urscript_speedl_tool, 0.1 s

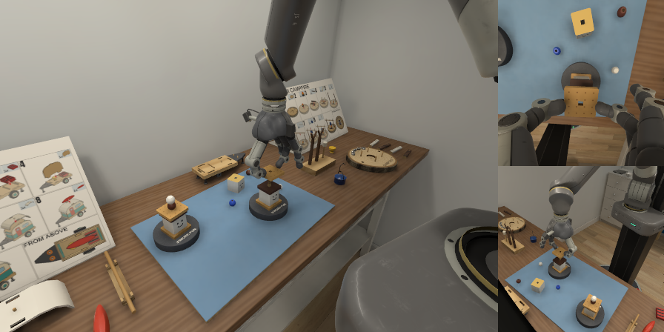R 61 351 600, 0 100 0, 72 0 69, 47, tips 0 -37 160, 30 95 176, 0 34 162, -30 95 176. Base. Camera 1297, 0 49 87, 100 0 0

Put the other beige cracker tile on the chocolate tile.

speedl(in_tool([0.011, 0.002, 0.022, 0.00, 0.00, 0.00]), a=5)
rq_move(201)
set_thumb([0.000, 0.000, 0.000])
set_index([0.000, 0.000, 0.000])
set_middle([0.000, 0.000, 0.000])
set_ring([0.000, 0.000, 0.000])
set_base([0.000, 0.000, 0.00])
